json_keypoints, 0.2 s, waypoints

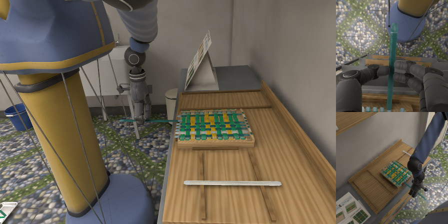R 386 -78 49, -3 0 -100, -25 97 1, 8, tips 0 -16 158, 15 14 160, -15 14 160. Base. Camera 797 -789 499, -34 82 -46, 94 34 -9
{"arm": {"points": [389.7, -77.5, 168.6, 389.7, -90.9, 48.6, 382.9, -64.2, 48.7], "thumb": [0.0, -16.3, 158.3], "index": [15.2, 13.7, 159.7], "middle": [-15.2, 13.7, 159.7]}, "base": [0.0, 0.0, 0.000]}

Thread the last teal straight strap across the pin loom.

{"arm": {"points": [398.0, -75.5, 165.0, 397.2, -85.2, 45.0, 392.2, -65.8, 45.1], "thumb": [0.0, -13.2, 157.0], "index": [15.2, 10.4, 158.1], "middle": [-15.2, 10.9, 158.2]}, "base": [0.1, 0.0, 0.000]}
